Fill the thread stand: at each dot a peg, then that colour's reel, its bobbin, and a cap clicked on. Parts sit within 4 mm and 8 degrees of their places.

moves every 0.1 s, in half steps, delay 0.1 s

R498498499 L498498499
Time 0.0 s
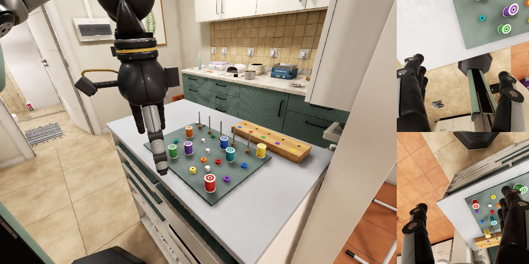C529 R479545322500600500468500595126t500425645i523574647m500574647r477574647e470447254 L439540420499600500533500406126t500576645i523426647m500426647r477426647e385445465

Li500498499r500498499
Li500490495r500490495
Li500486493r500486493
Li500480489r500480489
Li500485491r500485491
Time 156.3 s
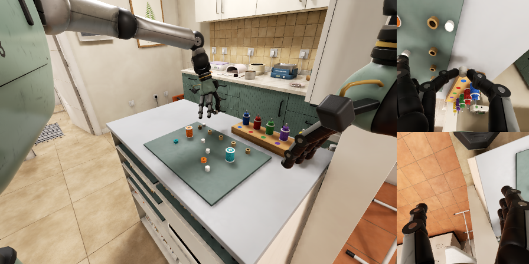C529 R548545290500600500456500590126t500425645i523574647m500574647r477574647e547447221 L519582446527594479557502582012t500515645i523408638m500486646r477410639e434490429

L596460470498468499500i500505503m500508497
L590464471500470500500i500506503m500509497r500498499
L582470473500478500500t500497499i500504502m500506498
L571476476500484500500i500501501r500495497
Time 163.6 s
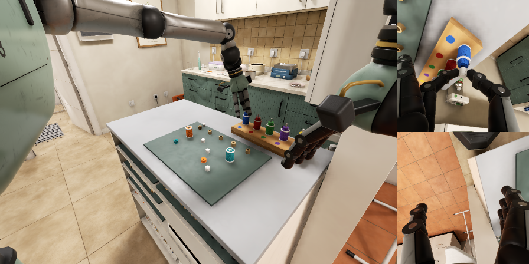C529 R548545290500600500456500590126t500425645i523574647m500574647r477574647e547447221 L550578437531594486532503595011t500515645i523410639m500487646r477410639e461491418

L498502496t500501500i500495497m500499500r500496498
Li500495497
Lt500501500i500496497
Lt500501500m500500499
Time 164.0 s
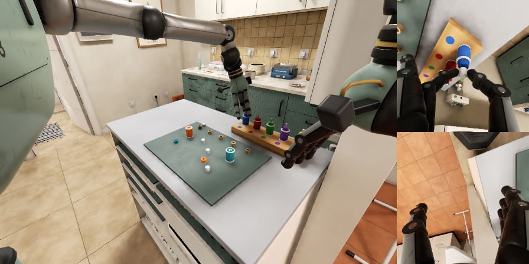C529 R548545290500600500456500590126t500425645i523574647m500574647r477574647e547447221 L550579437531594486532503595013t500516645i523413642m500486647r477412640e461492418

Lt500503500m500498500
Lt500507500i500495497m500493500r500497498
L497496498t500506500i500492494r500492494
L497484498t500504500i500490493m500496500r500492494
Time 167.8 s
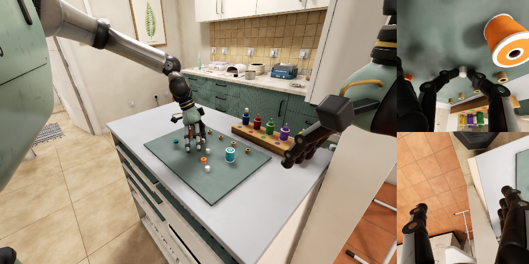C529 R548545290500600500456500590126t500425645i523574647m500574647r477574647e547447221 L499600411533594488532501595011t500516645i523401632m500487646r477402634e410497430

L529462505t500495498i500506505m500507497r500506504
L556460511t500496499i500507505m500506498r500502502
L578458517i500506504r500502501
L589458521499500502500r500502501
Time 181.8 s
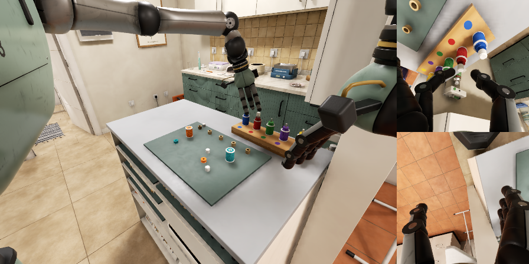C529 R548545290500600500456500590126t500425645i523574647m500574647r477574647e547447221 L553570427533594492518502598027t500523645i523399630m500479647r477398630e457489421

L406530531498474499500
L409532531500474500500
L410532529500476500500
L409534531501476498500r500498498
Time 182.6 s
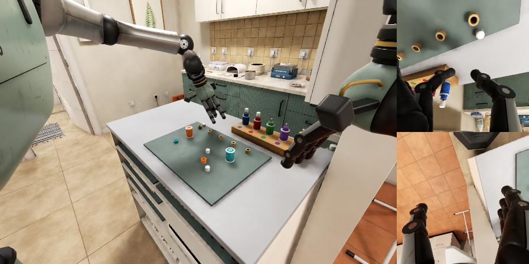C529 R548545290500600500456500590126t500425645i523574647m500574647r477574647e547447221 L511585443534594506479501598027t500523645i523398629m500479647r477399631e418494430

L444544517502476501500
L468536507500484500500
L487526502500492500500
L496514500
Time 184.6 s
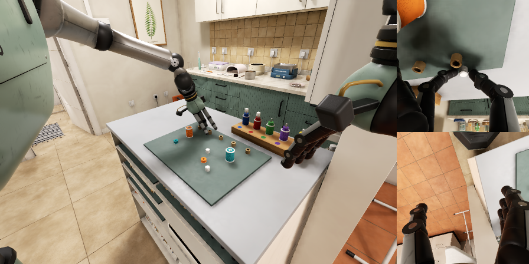C529 R548545290500600500456500590126t500425645i523574647m500574647r477574647e547447221 L501600447532594512464501593017t500519645i523398629m500484647r477400631e412498430

Lt500499500m500501500
Lt500497499i500501501m500505498r500498498
Lt500494497i500503503m500510495r500501501
Lt500492497i500506505m500513494r500505504
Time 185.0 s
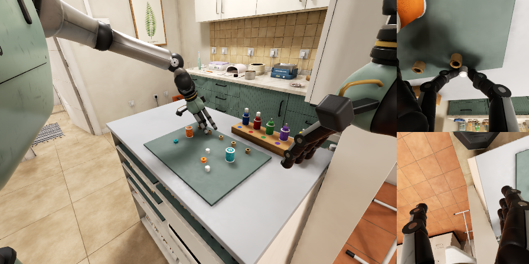C529 R548545290500600500456500590126t500425645i523574647m500574647r477574647e547447221 L501600447532594512464501593013t500517645i523398629m500486647r477400632e412498430

L499484497i500506505r500507505
L499468497t500492497i500506505m500513495r500507505
L508450493500508500500i500506505m500512495r500507505e504478505
L521440487500518500500i500507505r500507504
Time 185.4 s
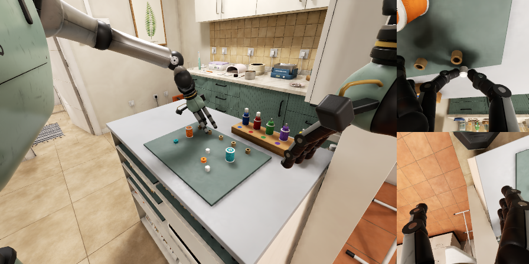C529 R548545290500600500456500590126t500425645i523574647m500574647r477574647e547447221 L501598447532594512464501593011t500516645i523403634m500488646r477406636e411497430

L547442474500522500500i500507504r500507504
L570452462500522500500i500507504r500505503
L584458458500522500500i500507504r500506503
L586464455500522500500i500507504
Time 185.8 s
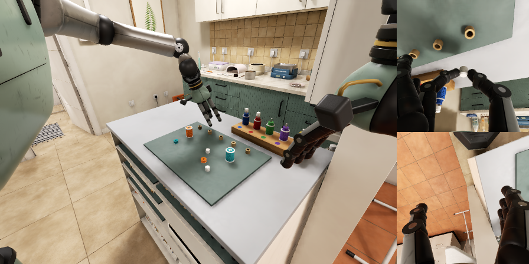C529 R548545290500600500456500590126t500425645i523574647m500574647r477574647e547447221 L511585442534594507478501598011t500516645i523412640m500488646r477415642e416494430

L586468455500522500500i500507504
L586468455500522500500i500506503r500504502
L586468455500522500500
L586470455500522500500
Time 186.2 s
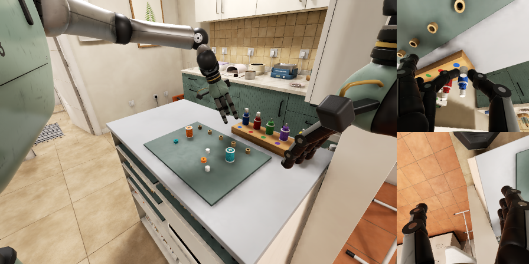C529 R548545290500600500456500590126t500425645i523574647m500574647r477574647e547447221 L528579434535594501493501600011t500516645i523419644m500488646r477419644e433494429

L586472455500522500500
L588472456500522500500
L589474454500524500500e601480456
L586478455500522500500
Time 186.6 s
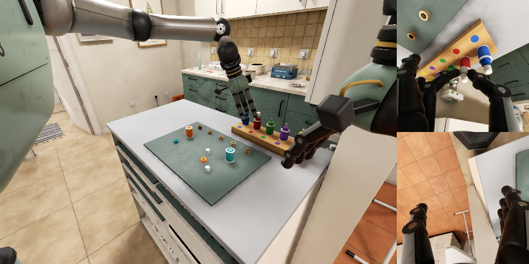C529 R548545290500600500456500590126t500425645i523574647m500574647r477574647e547447221 L549573423534594494512502599011t500516645i523421645m500488646r477422645e452492423

L578484460500522500500
L563496467500520500500
L541508477501514498500
L520514489501508498500
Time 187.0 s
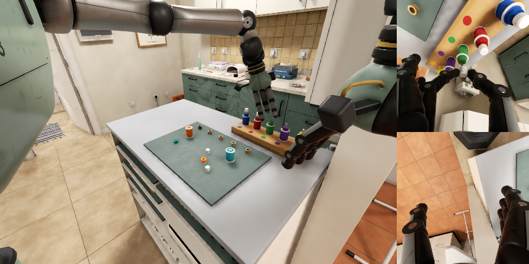C529 R548545290500600500456500590126t500425645i523574647m500574647r477574647e547447221 L566570414532594488528503596011t500516645i523421645m500488646r477422645e471489411

L504512498
hold
hold
hold
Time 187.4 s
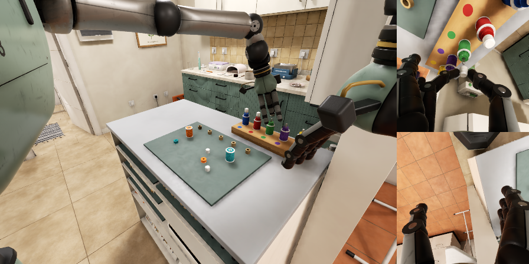C529 R548545290500600500456500590126t500425645i523574647m500574647r477574647e547447221 L569573413532594487532503595011t500516645i523421645m500488646r477422645e475490408

hold
hold
L495498497
hold
hold
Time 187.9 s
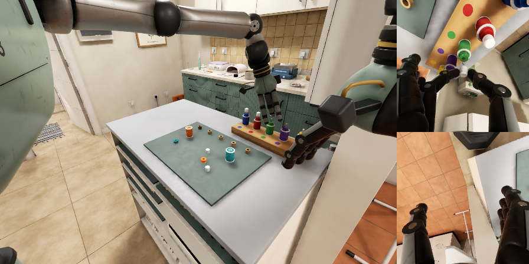C529 R548545290500600500456500590126t500425645i523574647m500574647r477574647e547447221 L569573413532594487532502595011t500516645i523421645m500488646r477422645e475490408

L496500500
hold
hold
L499506497
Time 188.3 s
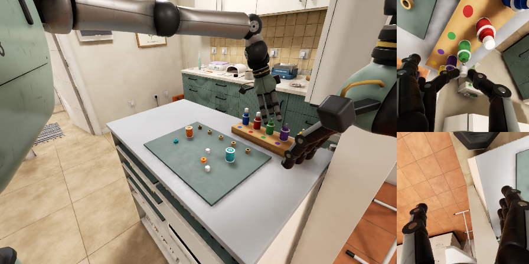C529 R548545290500600500456500590126t500425645i523574647m500574647r477574647e547447221 L569573413532594487532502595011t500516645i523421645m500488646r477422645e474490408

L499514497501500503500
L498518496
L498514496
L497512498
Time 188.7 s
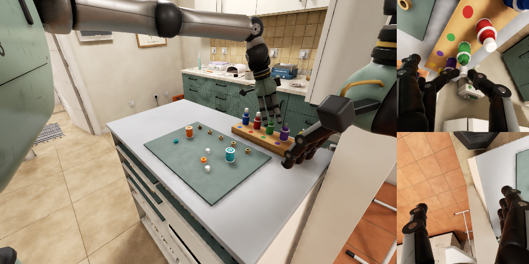C529 R548545290500600500456500590126t500425645i523574647m500574647r477574647e547447221 L570576412531594487532503595011t500516645i523421645m500488646r477422645e476491407

L496510500t500494498i500501500m500509497
Lt500498499m500503499
L497502498t500501500i500499500m500499500
Li500499500
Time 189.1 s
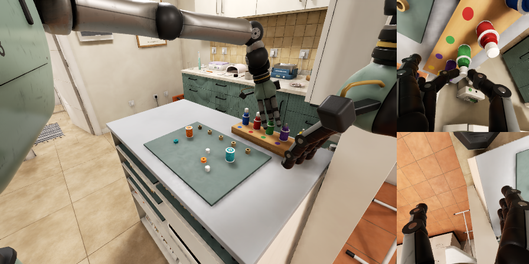C529 R548545290500600500456500590126t500425645i523574647m500574647r477574647e547447221 L569578413531594487532503595012t500517645i523422645m500487646r477422645e476492406

Lt500501500
L497498498t500501500m500499500
Lt500503500m500497500
Lt500506500i500492496m500493500r500492496
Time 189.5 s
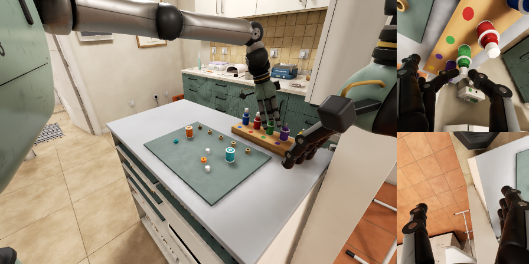C529 R548545290500600500456500590126t500425645i523574647m500574647r477574647e547447221 L569579412531594487532503595015t500518645i523421645m500485646r477422645e476492406

Lt500505500i500486492m500494500r500486492
Lt500503500i500486492r500481488
L497496498i500487491r500485489
L497488498i500489492r500489492
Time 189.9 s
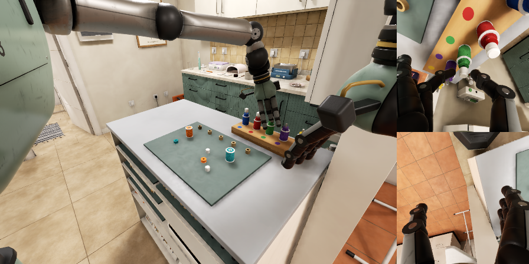C529 R548545290500600500456500590126t500425645i523574647m500574647r477574647e547447221 L569579412531594487532503595025t500523645i523410639m500480646r477410639e476492406

L498476499i500491493r500493495
L494474490
L490478478r500499499
L488486472i500499499r500499499
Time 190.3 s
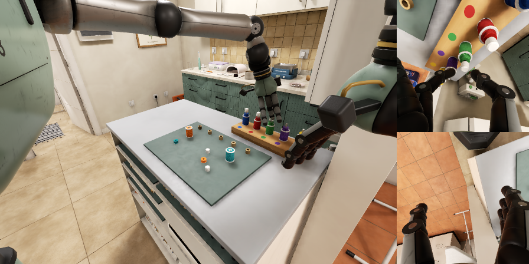C529 R548545290500600500456500590126t500425645i523574647m500574647r477574647e547447221 L569575411531594487532503595026t500523645i523398630m500479646r477399631e476491407

L490494473r500498498
L492500482
L494502490
L497504498r500497497
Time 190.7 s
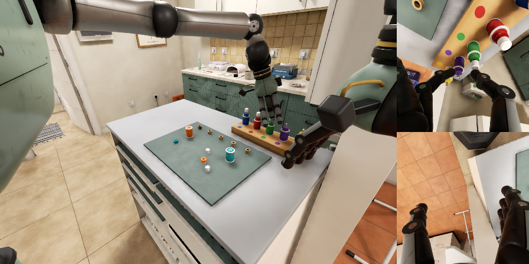C529 R548545290500600500456500590126t500425645i523574647m500574647r477574647e547447221 L568574407531594487532502595026t500523645i523399630m500479646r477399631e473491409

L497506498i500498498
L497504498
hold
hold
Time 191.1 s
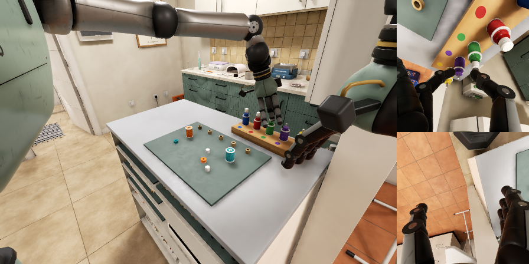C529 R548545290500600500456500590126t500425645i523574647m500574647r477574647e547447221 L568574407531594487532502595025t500522644i523399631m500479646r477399631e473491409

hold
L498494499t500501501
L497486501
L501488510
L502498520
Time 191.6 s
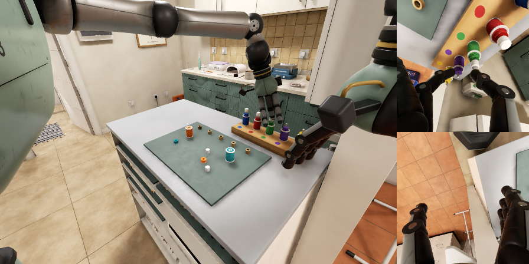C529 R548545290500600500456500590126t500425645i523574647m500574647r477574647e547447221 L568573407531594487532502595026t500523645i523399631m500479646r477399631e473490409

L503512523
L503522523t500497500i500498498m500501500r500498498
L501524514t500494500m500505500
L500518504
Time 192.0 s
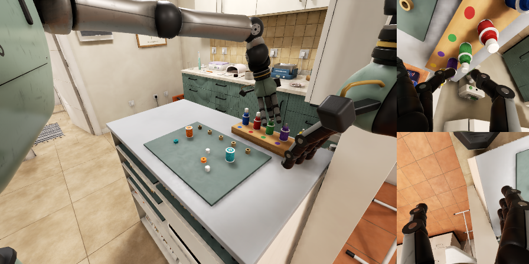C529 R548545290500600500456500590126t500425645i523574647m500574647r477574647e547447221 L569576412531594487532503595025t500522645i523399631m500479646r477400631e476491407

L496510500t500494500i500498498m500505500
L495504497t500494500m500505500
Lt500494500m500505500
L497500498t500499500m500501500
